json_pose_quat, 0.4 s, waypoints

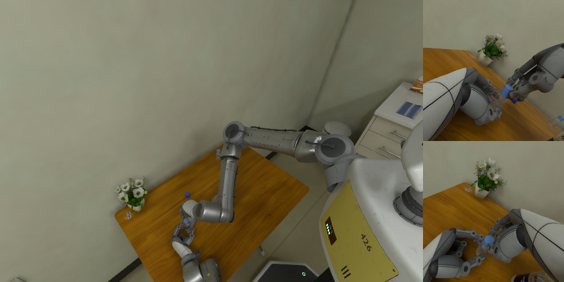R 586 -229 85, 4 1 -100, 68 -73 2, 6, tips 18 43 132, 27 74 136, 6 57 132, -11 62 131. L 595 -223 33, -22 -94 -25, -97 23 0, 20, tips 15 -31 134, 26 -68 137, 6 -67 138, -12 -47 60. Camera 456 247 1017, 4 -74 -67, -100 -5 0
{"right": {"position": [0.586, -0.229, 0.085], "rotation": [0.003, 0.931, 0.366, 0.021], "gripper": 0.006, "thumb": [0.018, 0.043, 0.132], "index": [0.027, 0.074, 0.136], "middle": [0.006, 0.057, 0.132], "ring": [-0.011, 0.062, 0.131]}, "left": {"position": [0.595, -0.223, 0.033], "rotation": [0.481, 0.491, -0.618, 0.381], "gripper": 0.020, "thumb": [0.015, -0.031, 0.134], "index": [0.026, -0.068, 0.137], "middle": [0.006, -0.067, 0.138], "ring": [-0.012, -0.047, 0.060]}}

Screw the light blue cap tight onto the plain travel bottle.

{"right": {"rotation": [0.003, 0.932, 0.362, 0.021], "gripper": 0.007, "thumb": [0.018, 0.042, 0.132], "index": [0.027, 0.075, 0.136], "ring": [-0.011, 0.063, 0.131]}, "left": {"position": [0.595, -0.224, 0.032], "rotation": [0.479, 0.492, -0.618, 0.384], "gripper": 0.006, "thumb": [0.018, -0.061, 0.124], "index": [0.023, -0.047, 0.129], "middle": [0.006, -0.047, 0.128], "ring": [-0.011, -0.046, 0.060]}}
